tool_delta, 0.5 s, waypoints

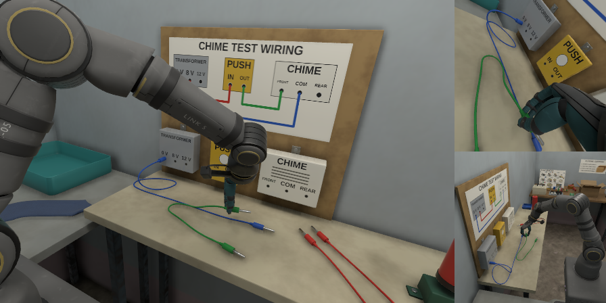R 32 316 494, 0 100 -7, -6 7 100, 8, tips 13 28 105, 18 48 105, 4 48 105. Base. Camera 1243, 3 33 94, 100 -9 0

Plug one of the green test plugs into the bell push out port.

R517536483509493424493t500510497i500495498m500493497 B500500500
